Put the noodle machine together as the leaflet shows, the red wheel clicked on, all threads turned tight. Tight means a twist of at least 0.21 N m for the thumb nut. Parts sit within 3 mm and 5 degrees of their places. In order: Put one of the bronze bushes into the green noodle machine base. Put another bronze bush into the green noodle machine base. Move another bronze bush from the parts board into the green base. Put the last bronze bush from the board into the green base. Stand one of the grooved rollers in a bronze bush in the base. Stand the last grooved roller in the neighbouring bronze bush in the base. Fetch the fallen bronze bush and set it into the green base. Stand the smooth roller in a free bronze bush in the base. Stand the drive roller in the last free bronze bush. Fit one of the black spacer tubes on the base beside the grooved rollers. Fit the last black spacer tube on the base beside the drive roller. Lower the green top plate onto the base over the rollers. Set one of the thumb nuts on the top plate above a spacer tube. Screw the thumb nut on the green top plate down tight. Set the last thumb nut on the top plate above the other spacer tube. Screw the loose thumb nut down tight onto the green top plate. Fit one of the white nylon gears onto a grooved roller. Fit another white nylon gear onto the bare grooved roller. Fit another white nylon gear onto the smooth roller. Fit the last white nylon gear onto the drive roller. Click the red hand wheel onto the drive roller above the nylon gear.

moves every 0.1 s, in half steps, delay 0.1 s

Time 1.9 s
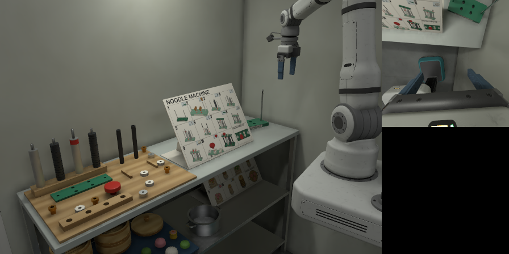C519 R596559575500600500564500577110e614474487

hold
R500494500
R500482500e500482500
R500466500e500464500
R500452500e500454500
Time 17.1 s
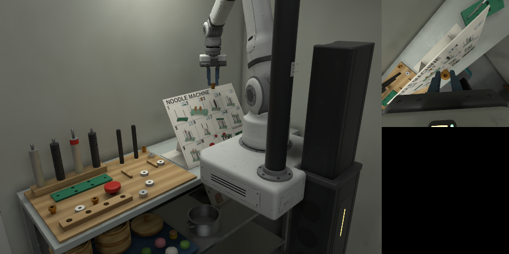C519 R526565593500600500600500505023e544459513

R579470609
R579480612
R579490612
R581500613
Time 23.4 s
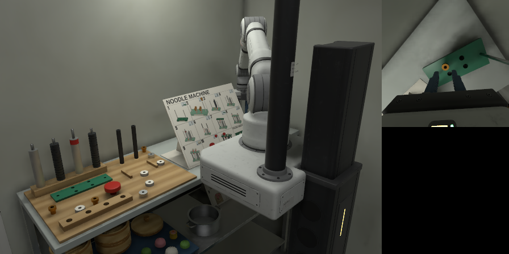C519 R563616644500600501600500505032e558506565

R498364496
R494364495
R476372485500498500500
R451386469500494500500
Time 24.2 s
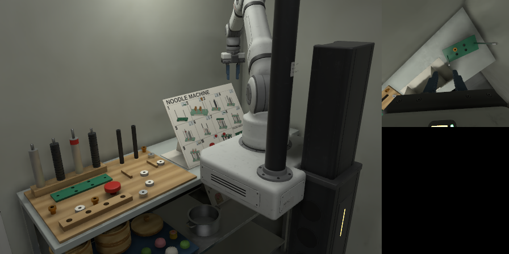C519 R542571631500600501599500511036e548477543

R387494428497490500500
R386516429500490500500
R389530429500490500500
R390540430499490502500
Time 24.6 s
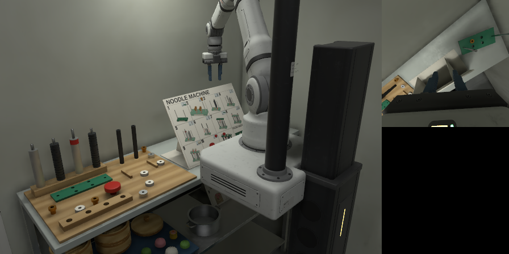C519 R516573614500600501598500519036e538471534

R390544430499492502500
R390546430499492502500
R390546430500490500500
R392546431500490500500
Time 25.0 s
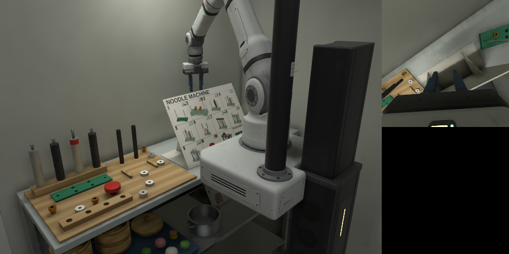C519 R495582601500600501597500525036e528471530

R392546431499490502500
R391546433499490502500
R391546433499490502500
R392546431500490500500
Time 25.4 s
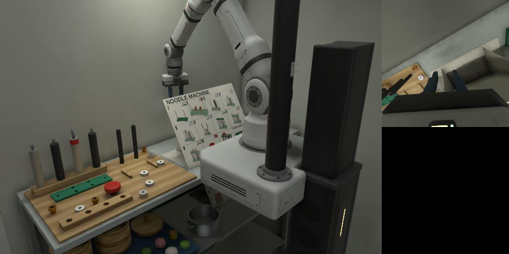C519 R472592586500600500595500532036e515474528

R392546431502492501500
R392546431499492502500
R400558437499492502500
R413576446499492502500
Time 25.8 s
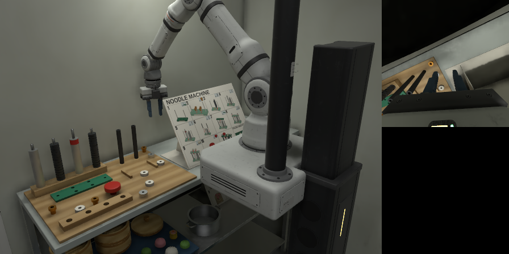C519 R447605571500600500592500538036e500481525

R437594461500494500500
R464602479
R484594491500498503500
R497572498
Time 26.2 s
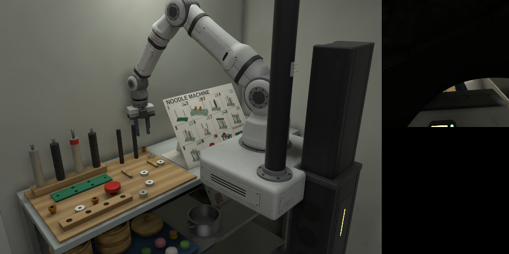C519 R440623566500600500591499541036e489494527

R500544500
R500518500
hold
hold
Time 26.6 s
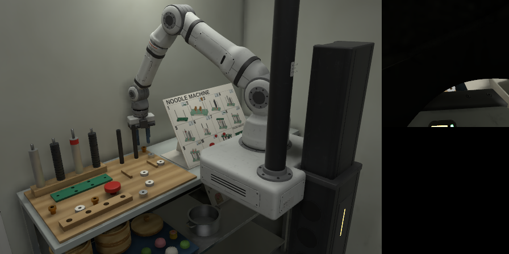C519 R440629566500600500591500541036e487498529

R502500501
hold
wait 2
R502500501
hold
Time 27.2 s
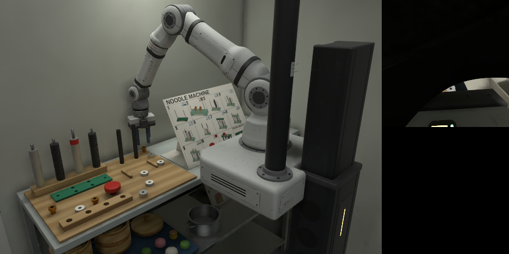C519 R440629566500600500591500541036e487498529

hold
hold
R500508497
R499518494
R499524494
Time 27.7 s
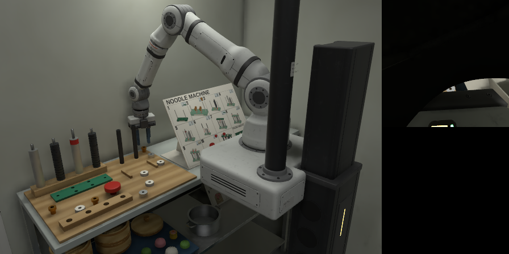C519 R440631566500600500591500541036e486499529

R500524497
R500516500
R500508500
R500504500
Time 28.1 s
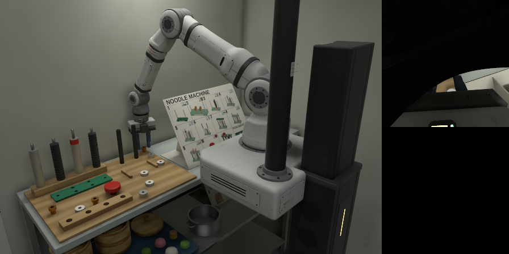C519 R440634566500600500591500541036e485501530

hold
hold
R500498500500500500464
hold
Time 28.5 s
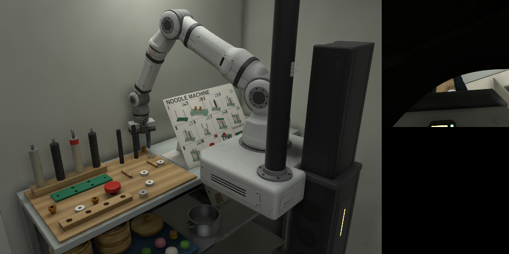C519 R440635566500600500591500541036e485502530

hold
hold
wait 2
R500498500
R500490500
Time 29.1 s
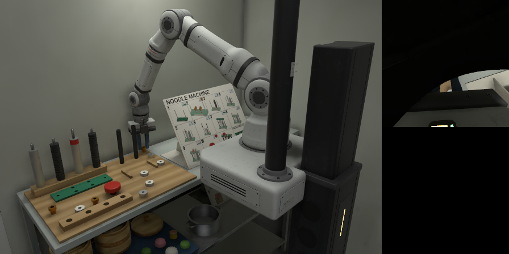C519 R440635566500600500591500541022e485502530

R500480500
R502476501
R503476500
hold
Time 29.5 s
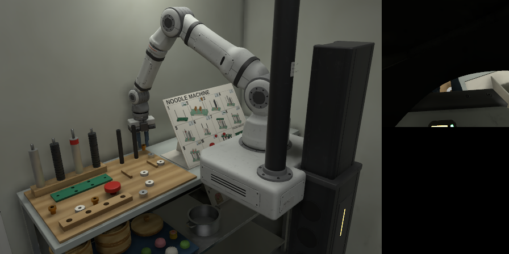C519 R440631566500600500591500541022e486499529

R500494500
hold
hold
hold
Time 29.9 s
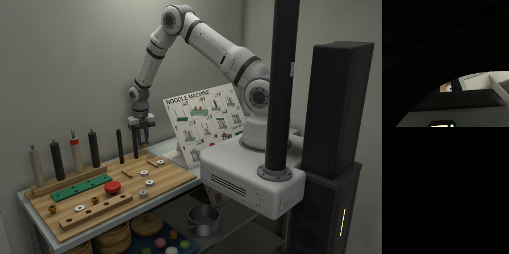C519 R440630566500600500591500541022e487498529

hold
R500500497
hold
hold
R500498500
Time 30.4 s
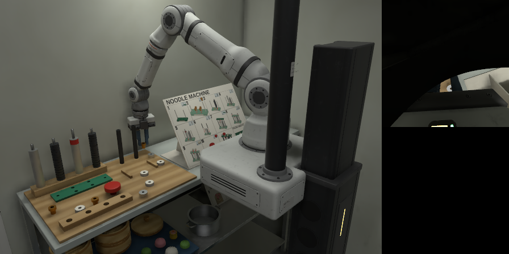C519 R440630566500600500591500541022e487498529

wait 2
R500474500
R502444501
R509412504
R522396511500498500500
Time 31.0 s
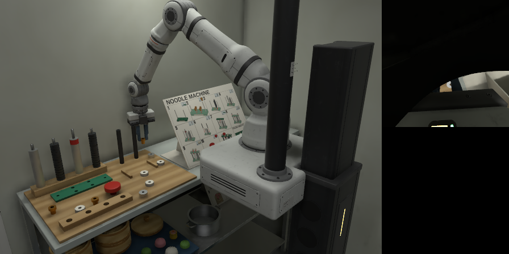C519 R441616566499600501591500541022e490491526

R543394526498496499500
R565406537498494499500
R584426551498492499500
R598444559498490499500
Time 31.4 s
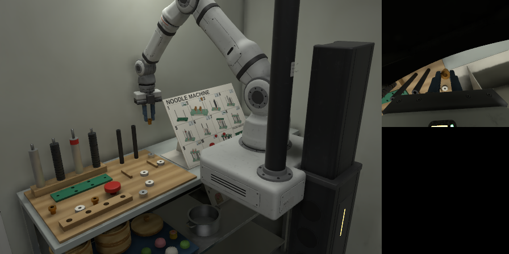C519 R453600574499600500589501545022e503479524

R606456565500490500500
R608460566501490498500
R606460565501490498500
R606460565498488499500
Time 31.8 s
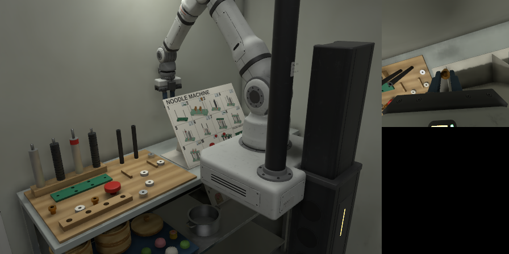C519 R475591587499600500586501551022e517473528

R605458567498490499500
R605458567500490500500
R606458565500490500500
R606460565500490500500
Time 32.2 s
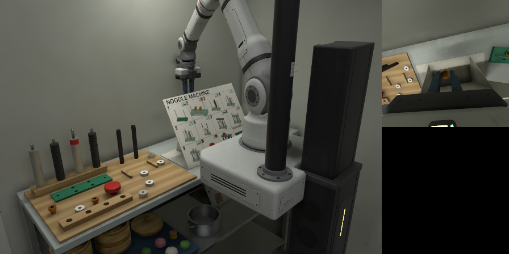C519 R498582601499600499582502558022e529471531

R605460567500490500500
R605460567501490498500
R606460565501490498500
R606460565500490500500
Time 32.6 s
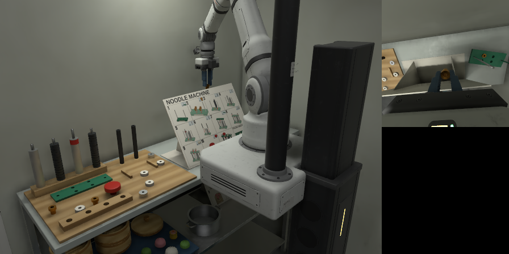C519 R523572617499600499576502565022e539471535

R608466566500488500500
R608474566500488500500
R608492566500490500500
R607514568500490500500
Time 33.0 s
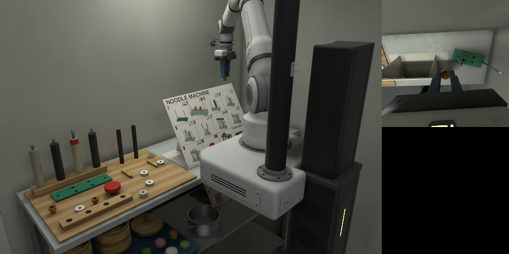C519 R543568629498600498571503570022e549477543

R598546562500490500500
R588572556500492500500
R576592548502494501500
R570602543503494500500
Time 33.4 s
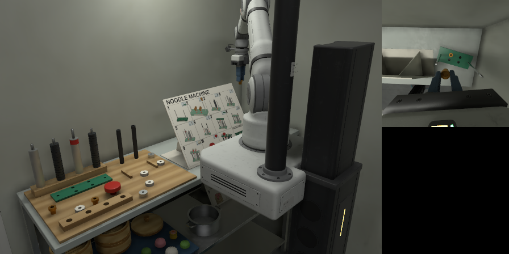C519 R564584643497600498566503575022e558490555

R564606542503494500500
R557610537500494500500
R543618529500494500500
R530624520
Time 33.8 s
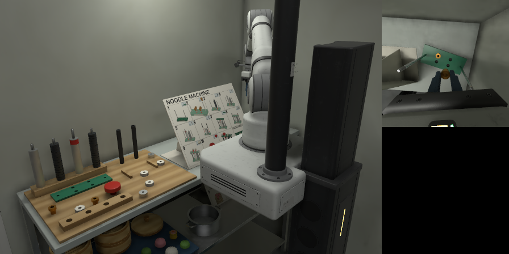C519 R575605649497600498563504577022e565508566

R513616509
R503602502
R500578500
R498556499
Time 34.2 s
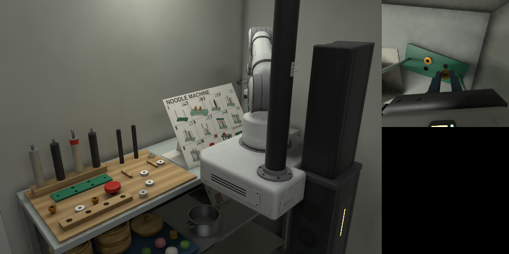C519 R576628650498600498563503578022e567522571

R500528500
hold
R500498500
hold
hold
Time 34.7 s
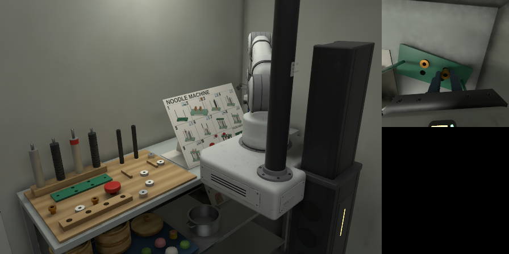C519 R576631650498600498563503577022e567525571

R498502499
R498504499
R498506499
R500508500
R500508500
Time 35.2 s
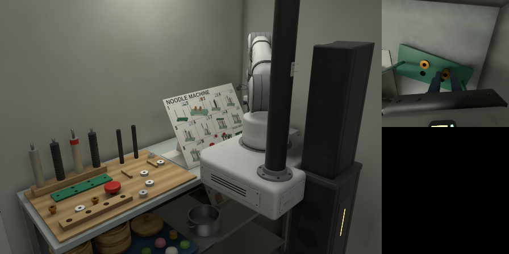C519 R576632650498600498563503577022e566525572

R500508500
R500510500
R500500500
hold
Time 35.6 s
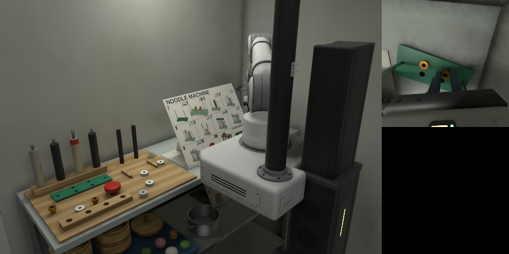C519 R576632650498600498563503577021e566526572

hold
hold
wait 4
R502500501
hold
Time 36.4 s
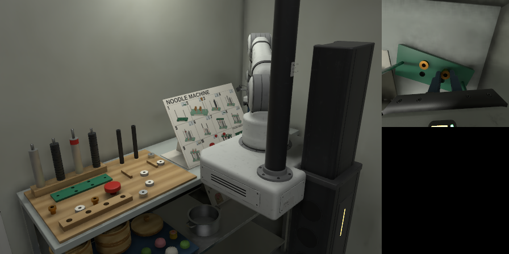C519 R576632650498600498563503577021e566526572

R503502500
R503502500
R503504500
R500508500
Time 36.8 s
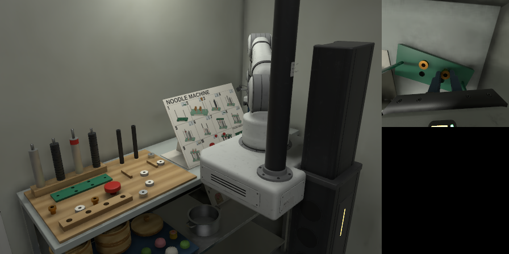C519 R576633650497600498563503577021e567526572

R500508500
R500510500
R500510500
R500510500
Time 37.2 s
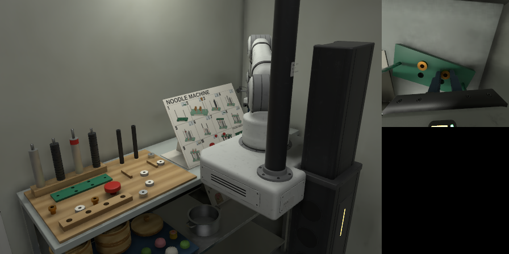C519 R576635650498600498563503577021e567528572

R500510500
hold
R500500500
hold
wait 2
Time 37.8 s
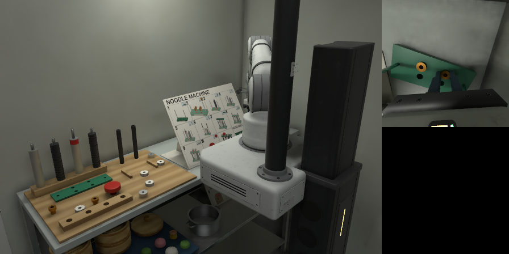C519 R576636650498600498563503577021e567528572

hold
hold
R500500500500500500511
hold
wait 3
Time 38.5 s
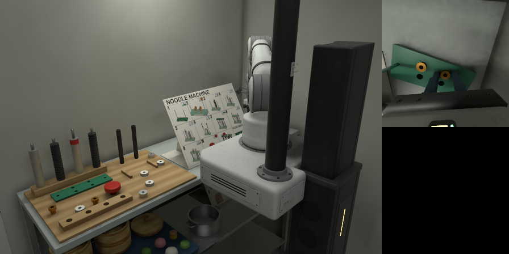C519 R576636650498600498563503577032e567529572

R500482500
R500456500
R500422500
R501396498
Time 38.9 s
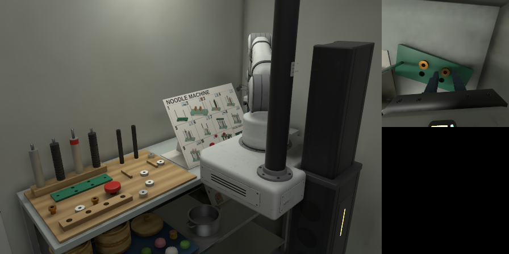C519 R576628650498600498563503577032e566523571

R496376495
R488370486500502500500
R474372474
R461378459500504500500
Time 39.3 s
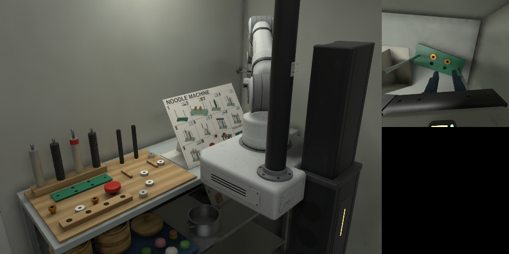C519 R574601648498600499564502577032e564504564

R452384450498506499500
R447386447498508499500
R444394442499508502500
R438402435499508502504
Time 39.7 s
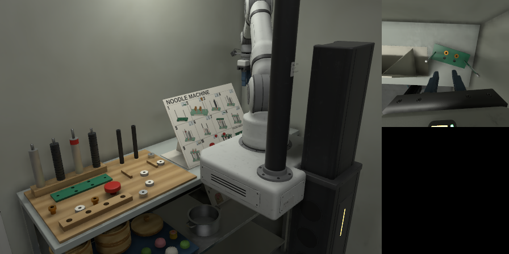C519 R563577637498600499568502574032e558484550

R428424425498508499500
R415456416498510499500
R407484407498510499500
R405496403498512499500
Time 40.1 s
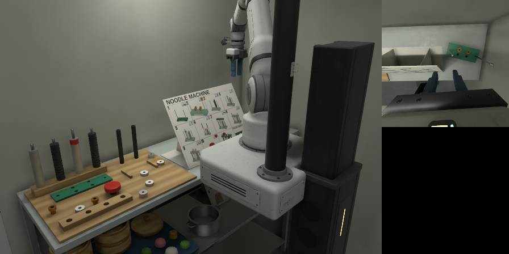C519 R543566617499600499573502568036e551470535

R405500403500512500500
R405500403499512502500
R406500404499512502500
R406502404498512499500
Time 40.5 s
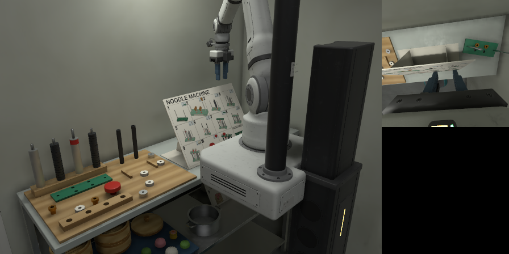C519 R526566599499600499579502562036e544462520

R405504403498512499500
R404504405500512500500
R404504405499512502500
R404504405499512502500
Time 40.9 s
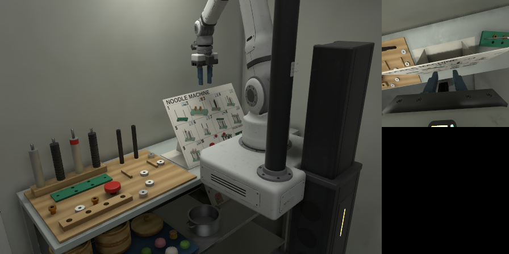C519 R506567579500600499584501555036e538457508

R404506405500512500500
R404508405500512500500
R404510405499512502500
R405514406499510502500
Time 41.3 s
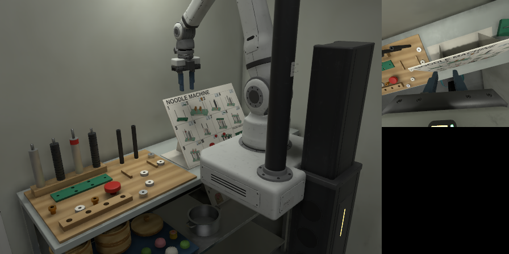C519 R486569558500600499588500547036e534456500

R404520408499510502500
R404530408500512500500
R407540410500512500500
R409550411499512502500
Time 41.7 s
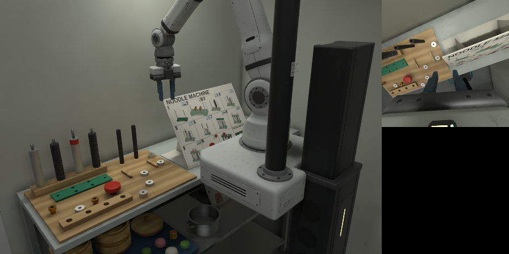C519 R466575539501600500592499540036e525457496

R409554414499510502500
R409554414499510502500
R408556413499510502500
R408556413499512502500
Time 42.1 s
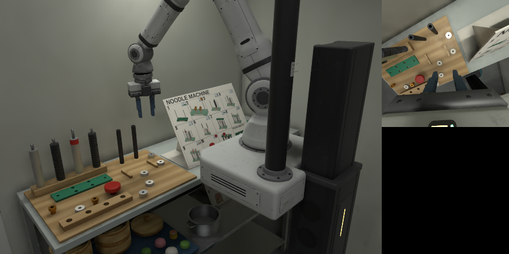C519 R448586520501600500595499533036e510462494

R410556412500512500500
R408556413499510502500
R408556413499510502500
R408556413500512503500
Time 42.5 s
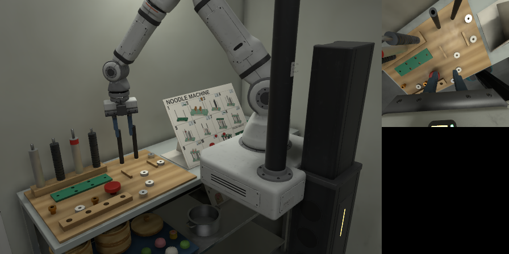C519 R429598502501600500597499525036e493472488

R409556411500512503500
R409556411499510502500
R408558413500510500500
R408558413500510500500
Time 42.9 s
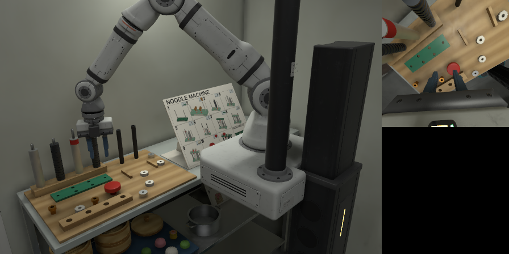C519 R411609483501600500599499517036e478485479

R409558411500510503500
R410556412500512503500
R414554418499510502500
R421550425499510502500
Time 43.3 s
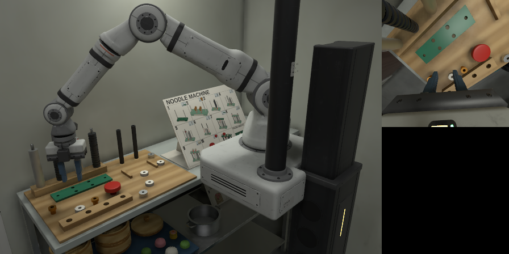C519 R393621465501600501600499509036e465503469

R436544441
R457538461500504503500
R475526480
R490512493499502502500
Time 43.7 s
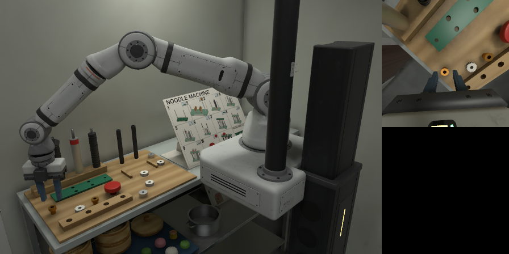C519 R383628455500600501600500505036e460516464

hold
hold
R501510498
R504522498
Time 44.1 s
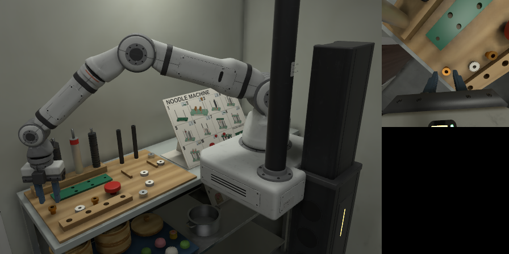C519 R383629455500600500600500505036e459517464

R504526498
R501524498
R500518500
R500510500
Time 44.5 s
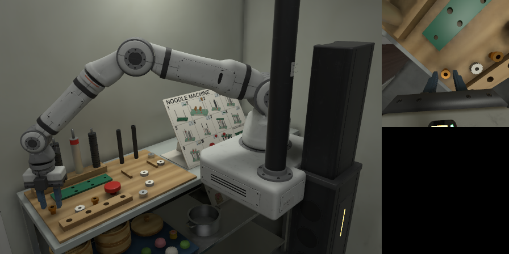C519 R384635455500600500600500505036e458520464

R500502500
R500500500500500500464
hold
hold
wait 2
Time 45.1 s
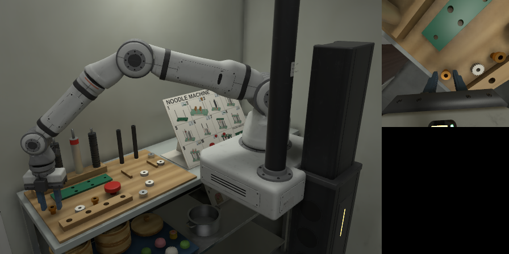C519 R384635455500600500600500505036e458520464

hold
hold
hold
R500496500
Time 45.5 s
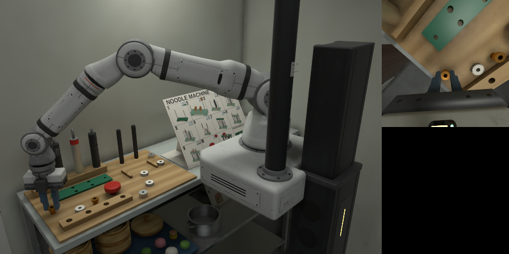C519 R384635455500600500600500505021e458520464

R500480500
R500466500
R501472498
hold
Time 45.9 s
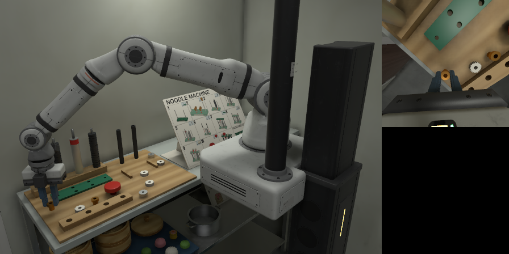C519 R384630455500600500600500505021e459517464

R500498500
hold
hold
hold
